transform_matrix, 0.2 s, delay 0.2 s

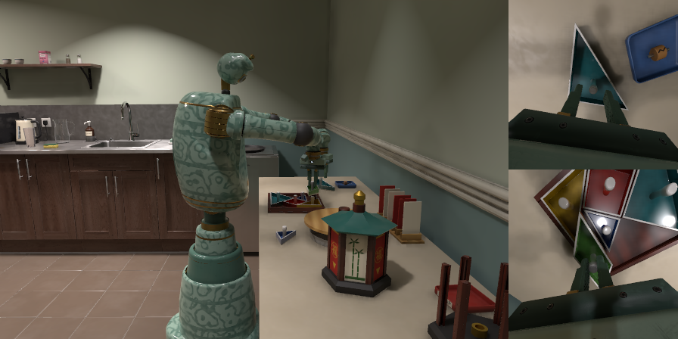R 447 93 96, 0 -1 -100, -94 35 0, 15. L 536 403 68, 0 0 -100, 83 -56 0, 40. Base. Camera 217 -1579 509, -2 98 -20, 100 2 -1
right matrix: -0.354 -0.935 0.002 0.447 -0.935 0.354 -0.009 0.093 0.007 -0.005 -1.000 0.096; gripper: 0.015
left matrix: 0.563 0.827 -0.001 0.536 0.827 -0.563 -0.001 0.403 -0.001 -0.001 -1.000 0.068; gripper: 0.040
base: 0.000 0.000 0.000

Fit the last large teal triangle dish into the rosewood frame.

right matrix: -0.350 -0.937 0.002 0.445 -0.937 0.350 -0.007 0.092 0.006 -0.004 -1.000 0.067; gripper: 0.000
left matrix: 0.563 0.827 -0.008 0.536 0.827 -0.563 0.005 0.403 0.000 -0.010 -1.000 0.045
